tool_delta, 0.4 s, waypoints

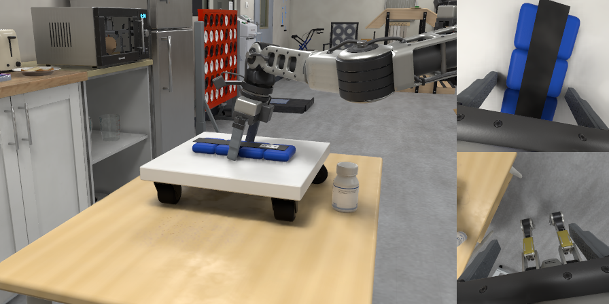R 552 95 1180, -1 100 0, 89 1 45, 110. L 30 285 1046, -23 97 9, 35 0 94, 109. Camera 396, 0 27 96, 100 0 0

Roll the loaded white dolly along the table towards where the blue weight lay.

R502497500499500500500 L486414524501496497501
